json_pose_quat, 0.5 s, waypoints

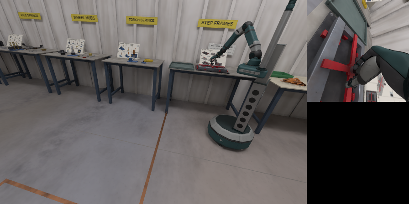R 564 -211 953, 1 -36 -93, 100 6 -2, 34, tips 15 -3 124, 18 48 123, 6 44 74. Base. Camera -208 1831 1313, 61 -63 -48, -70 -71 5
{"arm": {"position": [0.564, -0.211, 0.953], "rotation": [0.130, 0.671, 0.718, -0.132], "gripper": 0.034, "thumb": [0.015, -0.003, 0.124], "index": [0.018, 0.048, 0.123], "middle": [0.006, 0.044, 0.074]}, "base": [0.000, 0.000, 0.000]}

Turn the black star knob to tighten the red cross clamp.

{"arm": {"position": [0.556, -0.204, 0.953], "rotation": [0.134, 0.669, 0.720, -0.129], "gripper": 0.074, "index": [0.010, 0.129, 0.109]}, "base": [0.000, 0.000, -0.005]}
